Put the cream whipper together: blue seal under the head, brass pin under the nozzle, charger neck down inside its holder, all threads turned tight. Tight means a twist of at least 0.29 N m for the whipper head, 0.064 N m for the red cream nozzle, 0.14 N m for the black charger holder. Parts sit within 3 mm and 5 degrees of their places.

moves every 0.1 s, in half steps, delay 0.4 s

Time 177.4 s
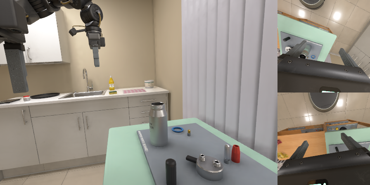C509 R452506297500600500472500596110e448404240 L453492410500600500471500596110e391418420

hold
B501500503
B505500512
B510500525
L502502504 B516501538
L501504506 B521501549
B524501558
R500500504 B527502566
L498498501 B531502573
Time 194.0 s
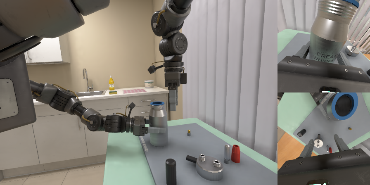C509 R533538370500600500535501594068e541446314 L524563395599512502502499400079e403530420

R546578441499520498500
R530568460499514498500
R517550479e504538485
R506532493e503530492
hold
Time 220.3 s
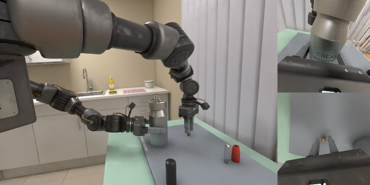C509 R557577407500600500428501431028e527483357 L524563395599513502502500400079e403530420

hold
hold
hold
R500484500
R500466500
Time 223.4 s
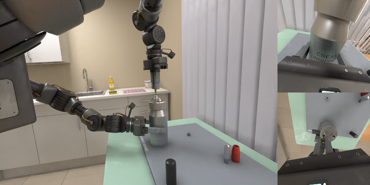C509 R518521400500600500552500415011e525434341 L524563395599512502502499400079e403530419

R500510500
R500512500
R500512500
R498510501
R498510501
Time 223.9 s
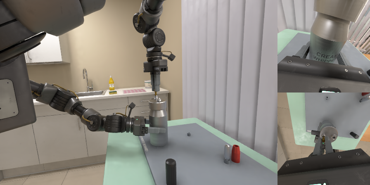C509 R518524400500600500552500415011e526436341 L524563395599512502502500400079e403530420

R500510500
R500510500
R500508500
hold
hold
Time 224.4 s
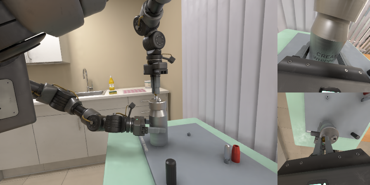C509 R518526400500600500552500415011e527437342 L524563395599512502502499400079e403530420

R500500500500500500512
hold
hold
hold
R499496498
R499480498
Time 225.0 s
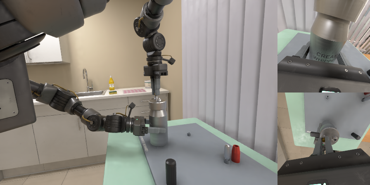C509 R518528400500600500552500415014e527438342 L524563395599512502502499400079e403530419

R505464496
R530460479502502499500
R560470459500506500505
R587496440500508500500
R596520436500510500504
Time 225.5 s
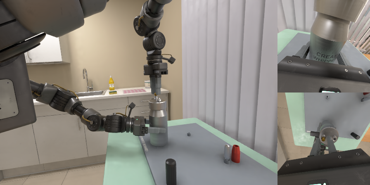C509 R518526400500600500552500415023e527438341 L524563395599512502502500400079e403530420

R599538432499512498500e537524441
R597544433499514498503e532526445
R597544433499514498500
R597544433500516500503
R597544433500516500500e533548452
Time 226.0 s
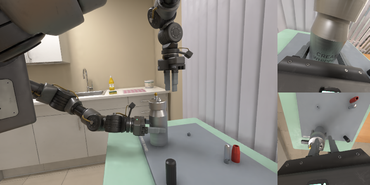C509 R535524389500600501547501412030e532437330 L524563395599512502502500400079e403530420

R597546433499516498500e530552455
R595552434499514498500
R589558439499514498505e522558468
R579574446501514497500
R567588454499512498500e519576484
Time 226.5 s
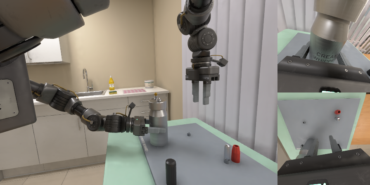C509 R561536371500600500535500406036e542448315 L524563395599512502502500400079e403530420

R548594467500508500500e514572498
R529588482500506500500e511570499
R513568494
R504546498501502497500
R498522501
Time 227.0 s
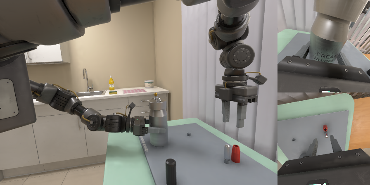C509 R579554359500600500525500403041e546464311 L524563395599513502502500400079e403530420

hold
hold
R501500502
hold
hold
